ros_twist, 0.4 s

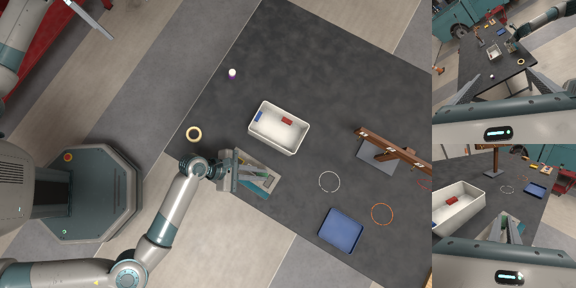R 904 4 58, 84 -10 -53, -11 -99 0, 14. L 537 420 336, 62 -52 -59, -74 -62 -24, 128. Camera 754 -57 978, 0 19 -98, 100 -5 -1

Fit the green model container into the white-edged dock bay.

right_twist: {linear: {x: -0.012, y: 0.014, z: -0.009}, angular: {x: 0.00, y: 0.00, z: -0.71}}
right_gripper: {position: 0.008}
left_twist: {linear: {x: 0.000, y: 0.000, z: 0.000}, angular: {x: 0.00, y: 0.00, z: 0.00}}
left_gripper: {position: 0.128}
